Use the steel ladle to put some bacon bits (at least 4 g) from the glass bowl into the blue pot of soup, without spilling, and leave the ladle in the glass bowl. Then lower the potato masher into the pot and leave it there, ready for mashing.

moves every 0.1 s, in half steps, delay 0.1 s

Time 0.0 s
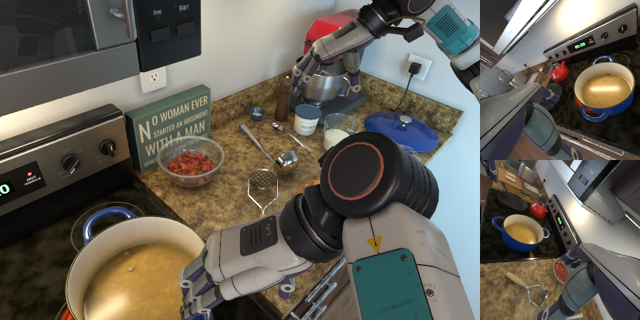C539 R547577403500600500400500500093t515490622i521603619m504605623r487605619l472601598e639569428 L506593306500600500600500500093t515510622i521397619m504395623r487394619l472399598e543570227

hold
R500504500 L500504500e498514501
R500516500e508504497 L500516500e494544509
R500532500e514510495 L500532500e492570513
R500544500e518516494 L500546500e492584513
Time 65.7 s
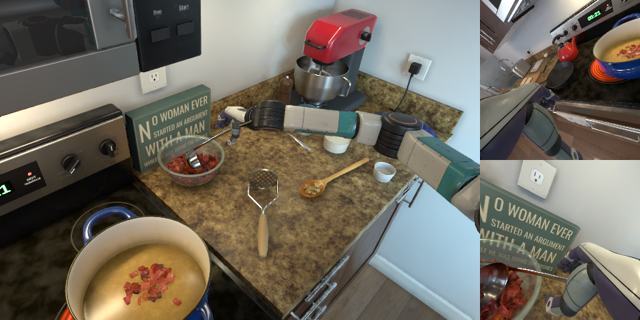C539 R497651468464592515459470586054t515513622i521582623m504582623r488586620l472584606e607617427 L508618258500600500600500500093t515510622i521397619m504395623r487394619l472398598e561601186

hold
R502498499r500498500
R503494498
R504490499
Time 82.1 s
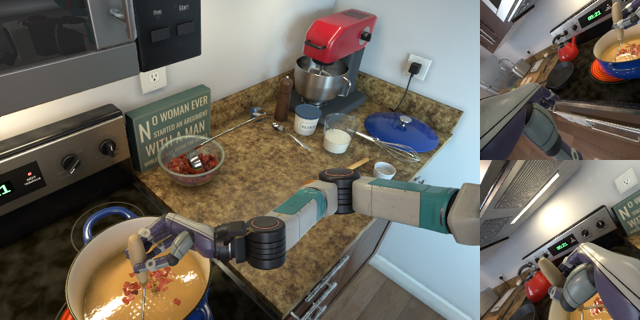C539 R465623335420522444441492580018t515528622i521561622m505560623r488558619l473559608e570640399 L508618258500600500600500500093t515510622i521397619m504395623r487394619l472398598e562602186

R502498503
hold
hold
R502502499
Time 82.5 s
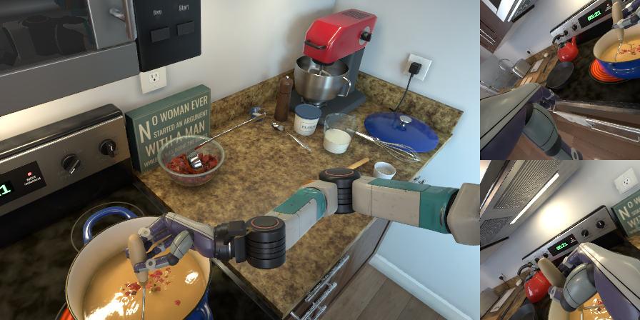C539 R465623335420522444441492580018t515528622i521561622m505560623r488558619l473559608e570640399 L508618258500600500600500500093t515510622i521397619m504395623r487394619l472398598e562602186

R502506499e500498503
R500508500t503537482
R501506502
R501506502
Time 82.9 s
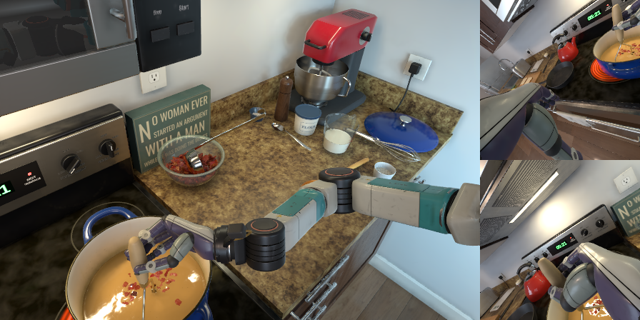C539 R465625335420522444441492581018t516528622i521561622m505560623r488558619l473559608e570640399 L508618258500600500600500500093t515510622i521397619m504395623r487394619l472398598e561602186

R502508499
R502508499
R500510500
R500510500
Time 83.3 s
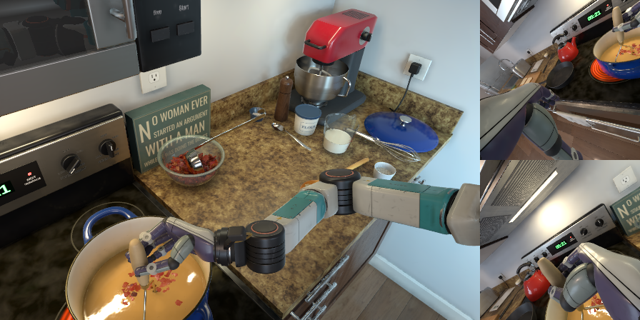C539 R465626335420522444441492581018t516528622i522561622m505560623r488558619l473559608e571641399 L508618258500600500600500500093t515510622i521397619m504395623r487394619l472398598e561602186

R500498500
hold
R500500500
hold
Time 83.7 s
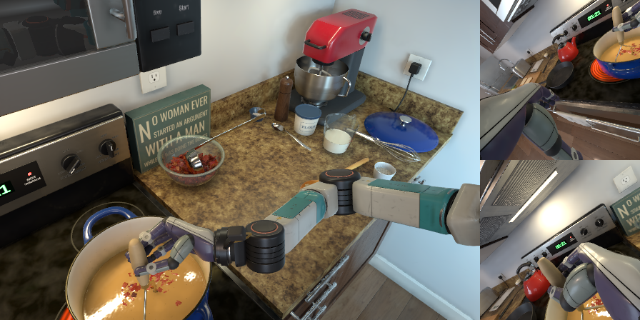C539 R465626335420522444441492581018t516528622i522561622m505560623r488558619l473559608e571641399 L508618258500600500600500500093t515510622i521397619m504395623r487394619l472398598e561602186

hold
hold
hold
hold
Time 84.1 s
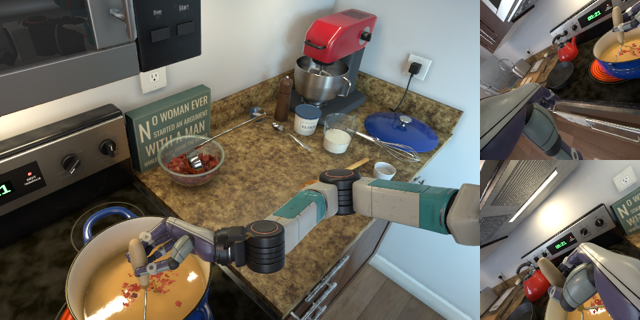C539 R465626335420522444441492581018t516528622i522561622m505560623r488558619l473559608e571641399 L508618258500600500600500500093t515510622i521397619m504395623r487394619l472398598e561602186

hold
hold
hold
hold
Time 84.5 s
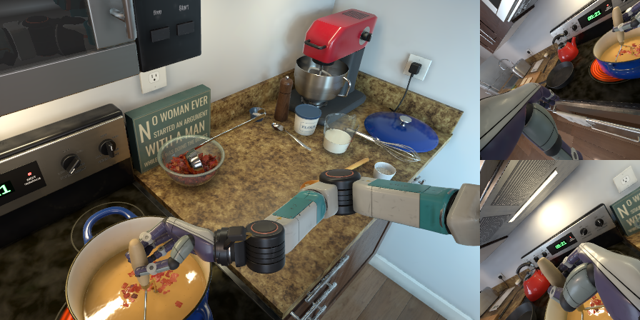C539 R465626335420522444441492581018t516528622i522561622m505560623r488558619l473559608e571641399 L508618258500600500600500500093t515510622i521397619m504395623r487394619l472398598e561602186

hold
Rt500522492i499489497m500494497r500496499
Rt500502500i500499500m500499500r500499500
Rt500499500i500501500m500501500r500501500l500501500
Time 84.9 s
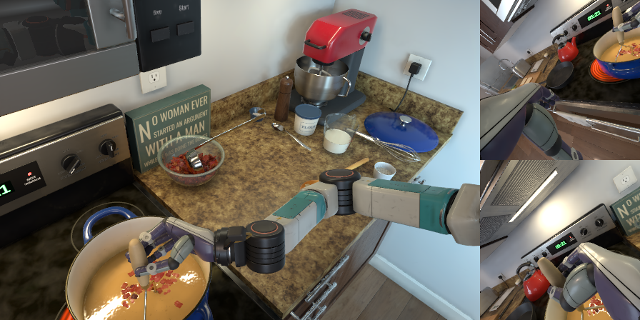C539 R465626335420522444441492581019t516527622i522561623m505561623r488558619l473559608e571641399 L508618258500600500600500500093t515510622i521397619m504395623r487394619l472398598e561602186

hold
Rt500501499i500501500m500501500r500501500l500502500
Rt500500499i500501500m500501500r500502500l500502500
Rt499497499i500505500m500504500r500505500l500507500
